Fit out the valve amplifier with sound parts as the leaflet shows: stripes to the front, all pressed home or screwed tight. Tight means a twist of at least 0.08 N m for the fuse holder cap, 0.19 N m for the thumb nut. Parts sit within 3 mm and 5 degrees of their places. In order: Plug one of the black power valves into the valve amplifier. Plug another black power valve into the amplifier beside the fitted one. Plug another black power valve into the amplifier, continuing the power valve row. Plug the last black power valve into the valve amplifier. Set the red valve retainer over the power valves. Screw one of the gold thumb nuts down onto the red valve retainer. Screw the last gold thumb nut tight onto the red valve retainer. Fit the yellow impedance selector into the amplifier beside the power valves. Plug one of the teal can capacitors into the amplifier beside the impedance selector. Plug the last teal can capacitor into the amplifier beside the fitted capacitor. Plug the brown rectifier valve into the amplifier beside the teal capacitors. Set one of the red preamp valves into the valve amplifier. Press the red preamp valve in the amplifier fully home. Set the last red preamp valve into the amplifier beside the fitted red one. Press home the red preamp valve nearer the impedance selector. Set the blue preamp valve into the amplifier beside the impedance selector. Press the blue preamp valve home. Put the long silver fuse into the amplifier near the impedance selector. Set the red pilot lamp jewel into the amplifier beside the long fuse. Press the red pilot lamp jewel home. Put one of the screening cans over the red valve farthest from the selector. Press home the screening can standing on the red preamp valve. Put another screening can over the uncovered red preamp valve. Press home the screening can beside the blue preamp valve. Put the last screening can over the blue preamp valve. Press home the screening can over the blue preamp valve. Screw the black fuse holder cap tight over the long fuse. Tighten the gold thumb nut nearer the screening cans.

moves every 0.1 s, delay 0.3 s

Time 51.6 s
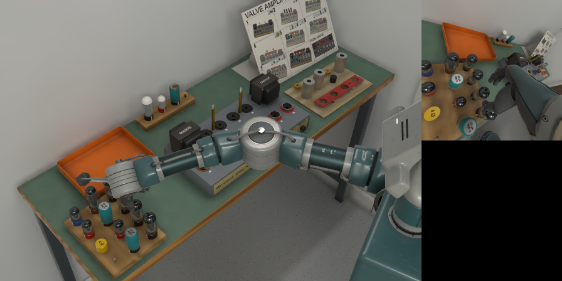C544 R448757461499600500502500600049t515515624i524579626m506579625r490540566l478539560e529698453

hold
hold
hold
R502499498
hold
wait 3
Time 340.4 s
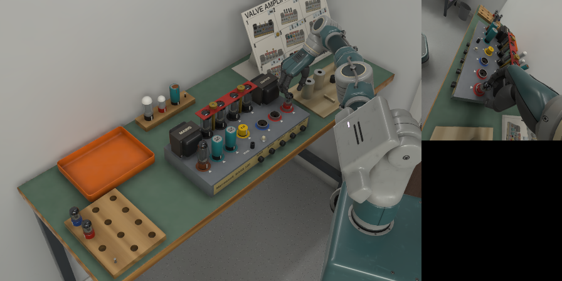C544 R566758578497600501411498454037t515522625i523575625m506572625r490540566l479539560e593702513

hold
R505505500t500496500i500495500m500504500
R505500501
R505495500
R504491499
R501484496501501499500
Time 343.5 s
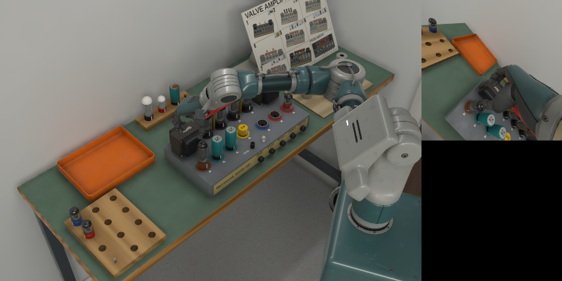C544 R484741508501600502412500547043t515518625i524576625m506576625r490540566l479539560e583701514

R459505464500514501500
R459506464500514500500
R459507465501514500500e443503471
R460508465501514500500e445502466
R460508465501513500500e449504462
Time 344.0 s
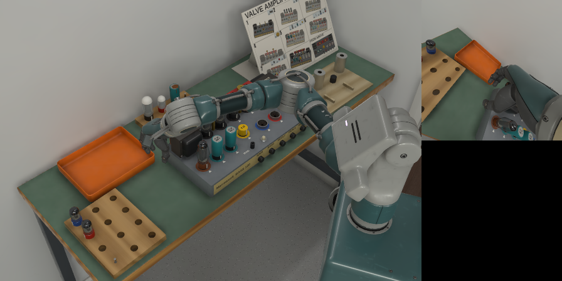C544 R459744487501600501429500570043t515518625i524576625m506576625r490540566l479539560e551705507

R460510465500513501500e452504458
R460512466500513501500
R461514466501513501500
R462517467501513501500
R466521470500512501500
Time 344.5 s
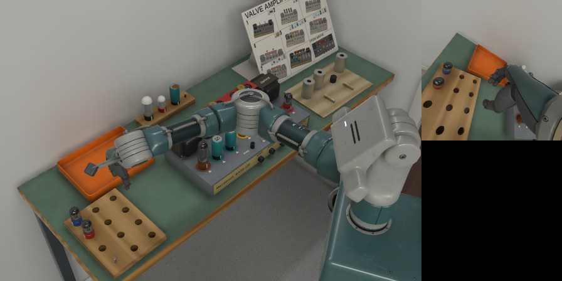C544 R437749468502600501449500586043t515518625i524576625m506576625r490540566l479539560e522707487

R471525475500510500500
R483525484500506501500
R494521493
R500512500
hold
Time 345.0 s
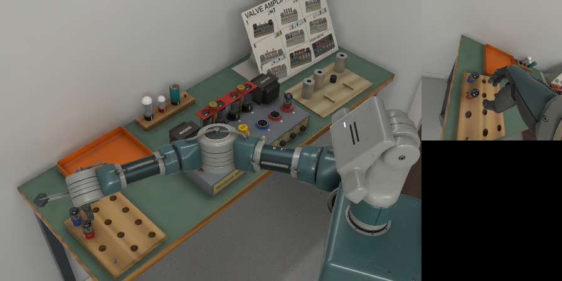C544 R419758453502600501468500595043t515518625i524576625m506576625r490540566l479539560e503710456

R501500499501500500500
hold
R501499498500500500500
R501499499
hold
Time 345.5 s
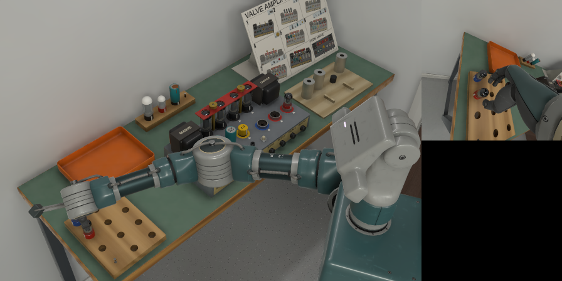C544 R416765450501600501472500596043t515518625i524576625m506576625r490540566l479539560e502713452

hold
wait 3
R502500500
R502500501
hold
hold
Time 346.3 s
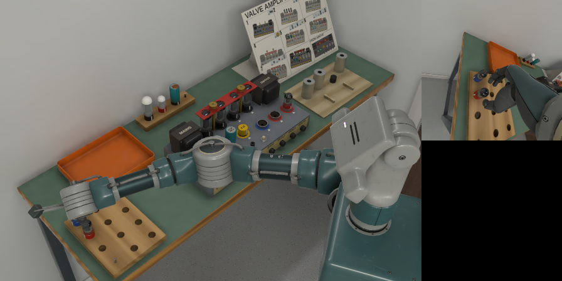C544 R416765450501600501472500596043t515518625i524576625m506576625r490540566l479539560e502713452

R501506499t500502500m500499500
R501513500500500501500t500506500i500496500m500495500
R501516499
R500514499t500506500i500496500m500495500
R501508499t500505500i500496500m500495500
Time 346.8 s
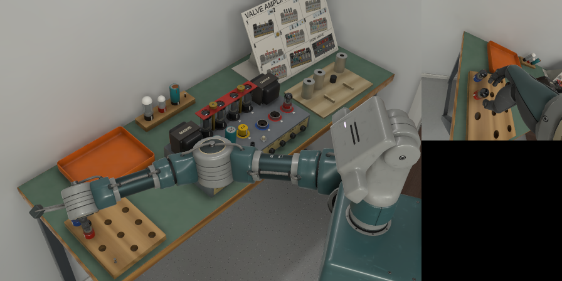C544 R416767451501600501472500596042t515519625i524576625m506575625r490540566l479539560e503713452

Rt500505500i500496500m500495500
Rt500505500i500496500m500495500
R501499499t500505500i500496500m500495500
Rt500505500i500496500m500495500
Rt500501499i500501500m500499499
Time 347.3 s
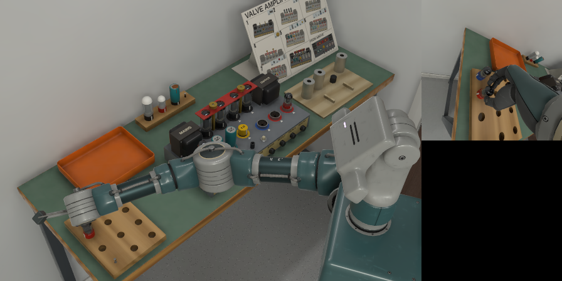C544 R416772451501600501472499596027t515526625i524569625m506568625r490540566l479539560e503717451

Rt501509497i499497499m500497498r500500499l500500499
Rt501516495i499494498m500494497r500500497l500500497
Rt502521493i499490497m500491496
Rt502519494r500500497
Rr500500497l501501497
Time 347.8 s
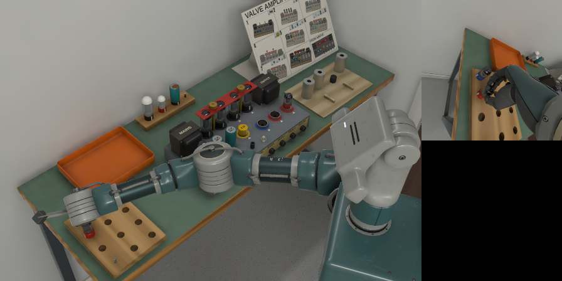C544 R416772451501600501472499596021t515530624i524567625m506564625r490540566l479539560e503716451

hold
Rr500500497
Rr500500497l500500498
hold
R501497499r500501498l500500498
R501489499e498491500
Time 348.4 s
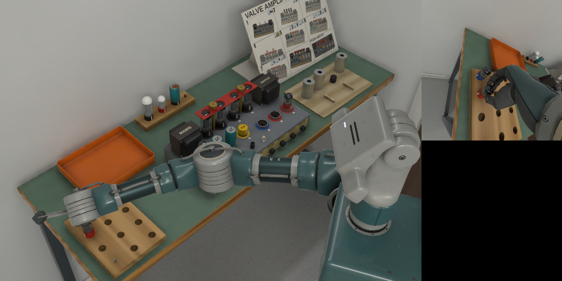C544 R416772451501600501472499596019t515531624i524567625m506563624r490540561l479540555e503717451

R502478500
R508466504500498500500i498490497m500492497r500501499l500501498
R515458509499496500500
R523458517500493500500
R529462522500491499500r499501499
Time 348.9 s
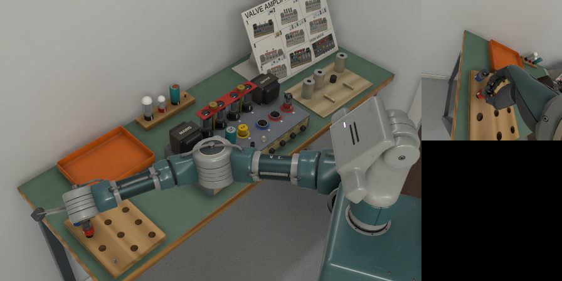C544 R416768451500600501472499596019t515531624i524567625m506563624r490541558l479540553e503713453

R534468526500490499500
R537472528500489500500e534488549
R539476529500488500500
R539478530500487499500
R539482530500487499500
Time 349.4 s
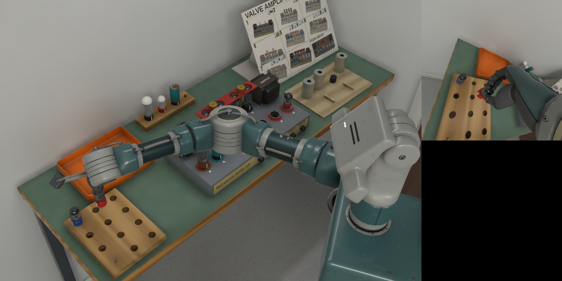C544 R428747461500600501459499591019t515531624i524567625m506563624r490542556l478541551e513707476

R540484530499487499500
R541486531500487499500
R541487531500487500500e553495528
R541488531500487500500e555493524
R541489532500487500500
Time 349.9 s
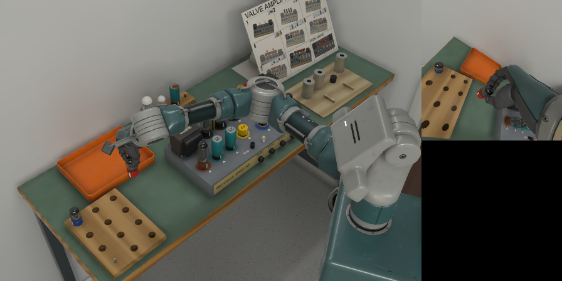C544 R449737479500600501439500579019t515531624i524567625m506563624r490542556l478541551e536703499

R541491532500486500500
R542491532499486499500
R542492532499487499500
R542494532500487500500
R541496531500486500500
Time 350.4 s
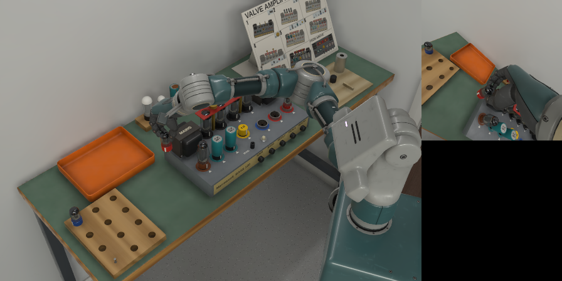C544 R468731495500600501423499563019t515531624i524567625m506563624r490542556l478541551e566701512

R542496532500486500500
R542498532500487500500
R542498532500487500500
R542500533500486500500
R542501533500486500500
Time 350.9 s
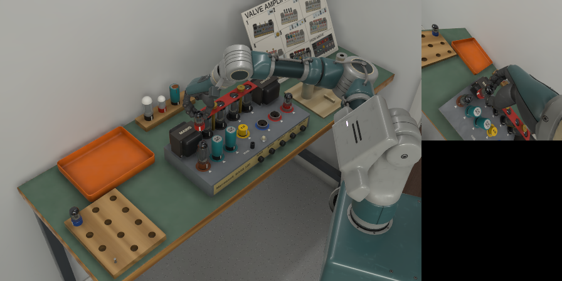C544 R491728514500600501409500541019t515531624i524567625m506563624r490542556l478541551e596698513

R542503532500486500500
R541505532500486500500
R541507532500487500500e516500493
R541509532501487500500e513504494
R541511531501486500500
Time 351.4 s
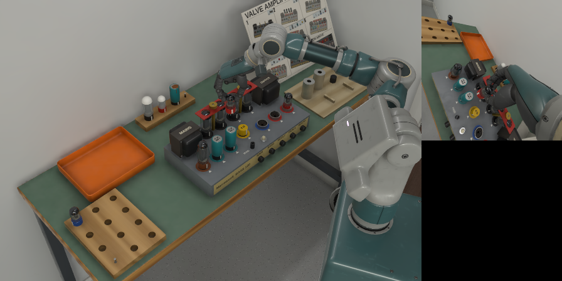C544 R515729534499600501401499515019t515531624i524567625m506563624r490542556l478541551e616695507

R540515530500486500500
R538520529500487500500
R536525528501488499500
R530532523501490499500
R522536516501493500500
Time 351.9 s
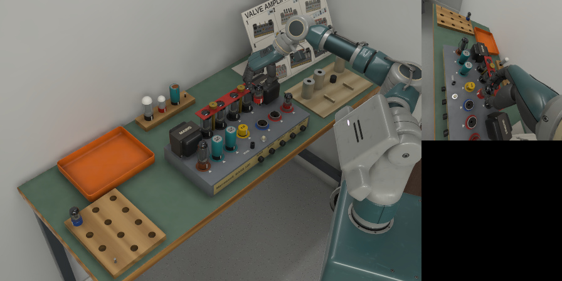C544 R537735553499600501400499490019t515531624i524567625m506563624r490542556l478541551e622696504

R512532508501496500500
R505525502
R501513499m499493498r500501499l500501500
R500503499500500500500
hold
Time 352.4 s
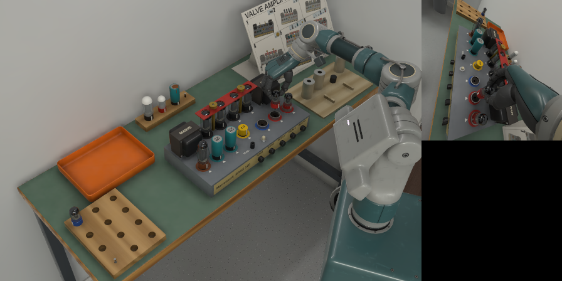C544 R551752564499600501403499475019t515531624i524567625m506563624r490542556l478541551e619697506

R500499498
hold
hold
hold
hold
hold
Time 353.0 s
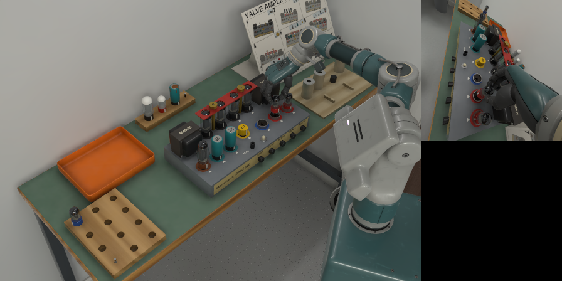C544 R551755564499600501403499474019t515531624i524567625m506563625r490543556l478542551e619697506

hold
R499499498
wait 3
R502499499500499501500
R504500500499499504500
R505502500499499504500
R503503500
R501503499500500501500
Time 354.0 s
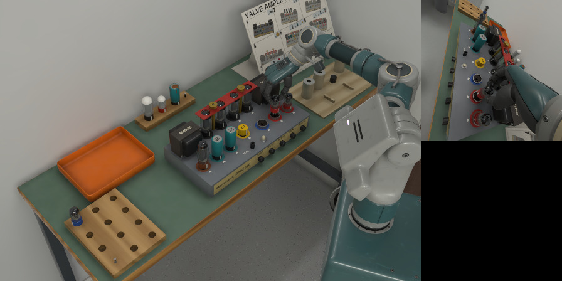C544 R551755564499600501403499474019t515531624i524567625m506563625r490543556l478542551e618697506

R500503498
R500504498
R500504498
R500504498
R500504498
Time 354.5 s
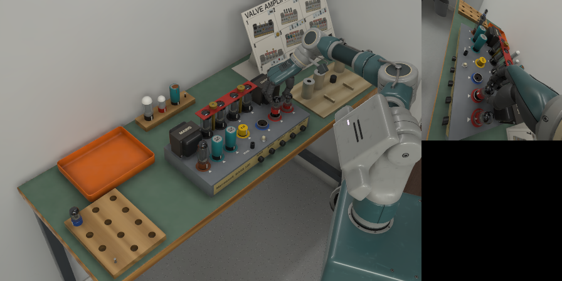C544 R552757565494600500404495473019t515531624i524567625m506563625r490543556l478542551e619697506

R500504499
R500503499
R501502498
R501501498
hold
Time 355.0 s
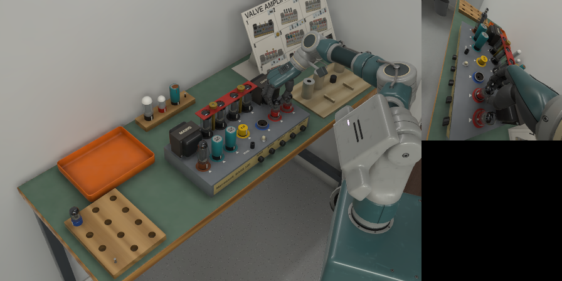C544 R552760565494600500404495473019t515531624i524567625m506563625r490543556l478542551e618697506

hold
R500499498500501500500
R500500498
R500501498500501500500
R500503498
R500504499
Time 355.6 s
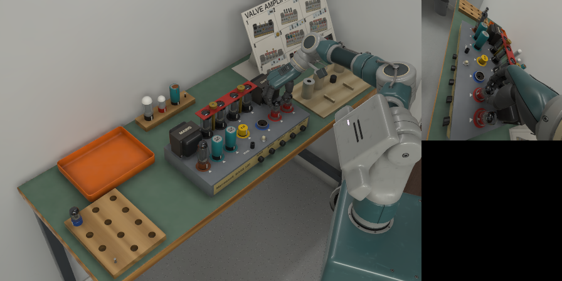C544 R552761565494600500404495474019t515531624i524567625m506563625r490543556l478542551e618697506

R500504499
R501504498
hold
hold
Rt501513496i499492498m500495498
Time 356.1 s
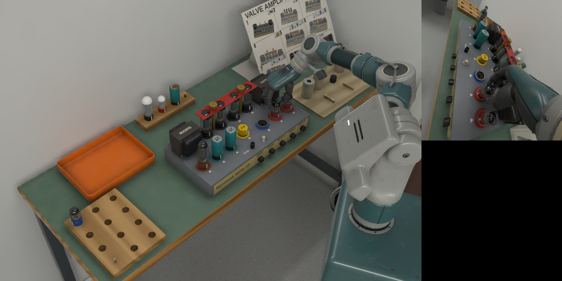C544 R552762565494600500403494475019t515531624i524567625m506563625r490543556l478542551e618697506

R500503498t500504499i500497500m500498500
Rt500499500i500501500m500501500
R500502499t500499500
Rt500498500i500502500m500502500
R500498498t500498500i500502500m500503500
R500491498t501493500i500506500m500507500r500499501l500499501
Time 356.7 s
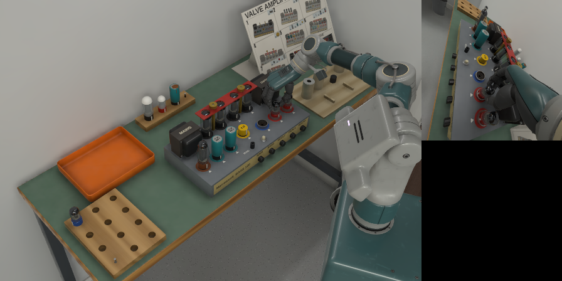C544 R552763565494600500403494475020t514530624i524567625m505563625r490543556l478542551e618697506

R501483498r500499502l501497503
R501480498i500503500m501505500r500498506l501497504
R500482498i500499500r500499504l501499505
R499489498l500500504
R500496499r500500502l500500502
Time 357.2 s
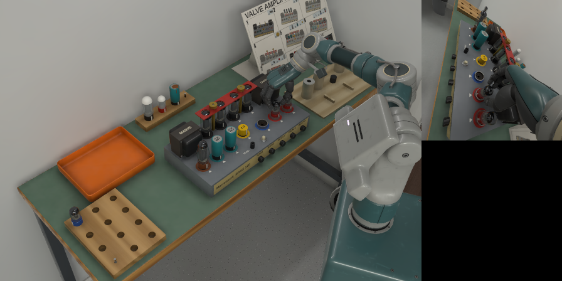C544 R552760565494600500403495475033t515524624i524573625m505570625r490542557l478541552e619697506

Rl500500502
Rr500500502
R501499498500501500500r500500502l501500502
R505499499500506498500r500500502
R510500501501511497500r500500502
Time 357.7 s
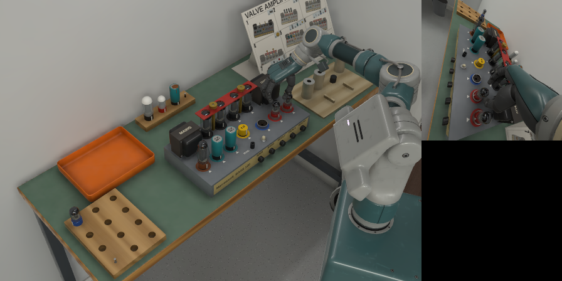C544 R552755565494600500403495475035t515522624i524572625m506572625r490541562l478539557e619697506

R513500502501513497500r500500502l500500501
R512501502501512497500
R507503501501507498500
R502504499
R500505499500501500500
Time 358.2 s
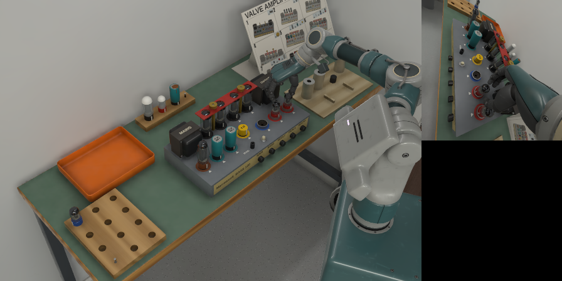C544 R556755566498600501401498488035t515522624i524572625m506572625r490541565l479539559e623695504

R500508499
R501510499i500501501
R501513499
R502515499
R502517499500499497500i500504502
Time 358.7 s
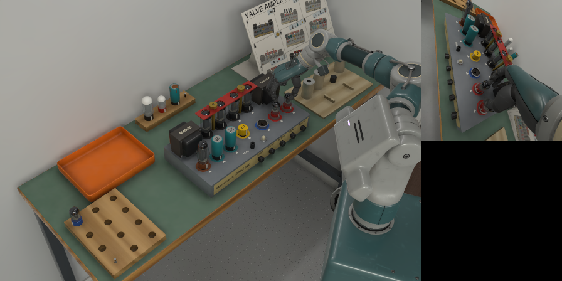C544 R557756567499600502400499495034t515522624i524571624m506572625r490541566l478539560e625695503

R502517499
Ri501505503
Ri501506503
Ri502507503
Rt500496500i502511503m500503500
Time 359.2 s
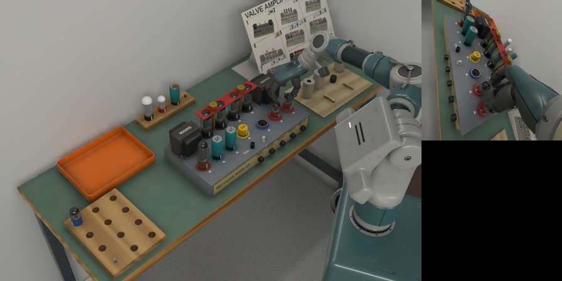C544 R557757566496600502400496495033t515522624i523569624m506572625r490541566l478539560e624695503

R503512499i502513502
R502506499i501514502m500503500
R500501499i501513502
R498496498i501512501
R493485494501500498500i500504500e502501499
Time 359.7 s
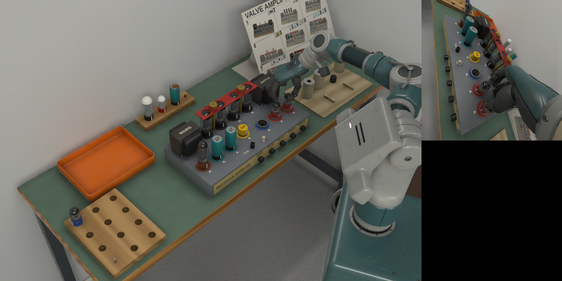C544 R557756567496600501400496495038t515519624i524571625m506574625r490541566l478539560e624695503

R488475489501502499500i499495499
R477473481501504499500i499492499
R466477475500506499500
R458483472500507500500
R456488470500507500500
